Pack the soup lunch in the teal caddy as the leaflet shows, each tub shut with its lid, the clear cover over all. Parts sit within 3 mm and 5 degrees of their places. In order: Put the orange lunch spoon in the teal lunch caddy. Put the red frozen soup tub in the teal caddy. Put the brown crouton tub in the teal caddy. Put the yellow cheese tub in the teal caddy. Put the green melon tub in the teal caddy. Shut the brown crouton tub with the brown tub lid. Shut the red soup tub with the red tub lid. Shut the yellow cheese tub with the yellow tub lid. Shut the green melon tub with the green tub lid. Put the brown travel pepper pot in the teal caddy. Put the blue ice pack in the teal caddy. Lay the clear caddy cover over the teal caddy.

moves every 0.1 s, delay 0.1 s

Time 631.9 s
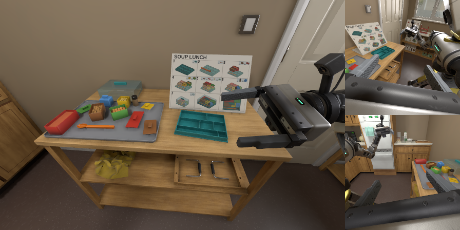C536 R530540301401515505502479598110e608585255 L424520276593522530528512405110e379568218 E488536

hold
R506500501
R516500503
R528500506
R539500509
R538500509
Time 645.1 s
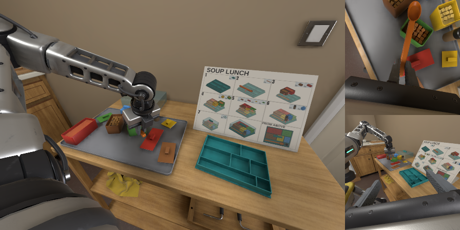C534 R592541240440515579576479562110e591585161 L472584343480594528582501558013e417506317 E537534

L531500499499535499500
L531500498498535499500
L530500497498535499500
L529500497499535500500
L528500497499535500500
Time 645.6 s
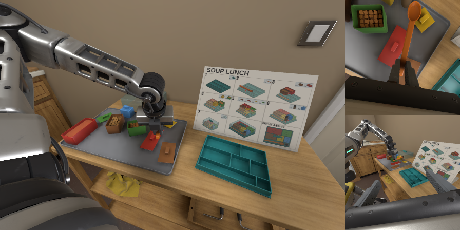C534 R592541240440515579576479562110e591585161 L489584342501595532600501496013e422503319 E537534

L528500496498535500500
L528500495498535500500
L527500494499535500500
L527500494499535500500
L528500493499535500500
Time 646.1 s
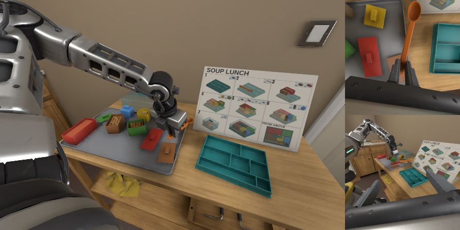C534 R592541240440515579576479562110e591585161 L504584339518596523577501436013e428503322 E537534

L528500492499535501500
L528500490499535501500
L528500488500535501500e519505510
L528500486500535500500
L526501482499535501500
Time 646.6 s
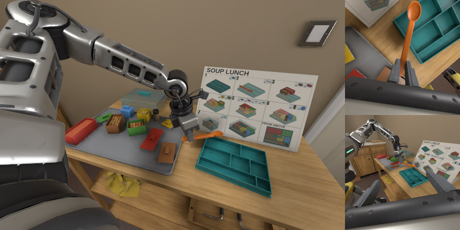C534 R592541240440515579576479562110e591585161 L519585333526596507522501403013e437503326 E537534

L526501477500535501500
L525503471500534501500
L524506468500532501500
L517511476500523500500
L509514487500511500500
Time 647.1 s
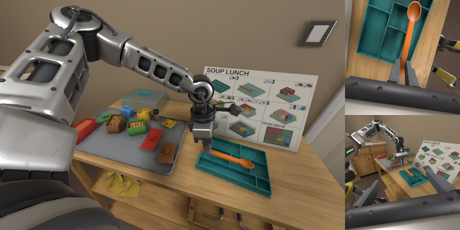C534 R592541240440515579576479562110e591585161 L532587319522597491462500407013e452505330 E537534

L503511495
L501505499500501500500
hold
hold
hold
hold
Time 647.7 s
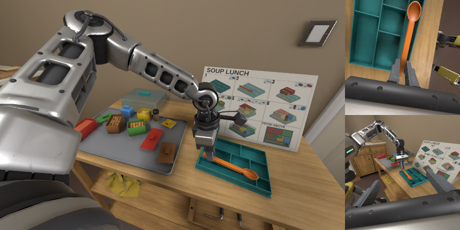C534 R592541240440515579576479562110e591585161 L534590317522597490457500410013e457506331 E537534

L499504499
L497508499499500499500e498506502
L498511499e499508503
L499512500e501508503
L500512500
L500510500
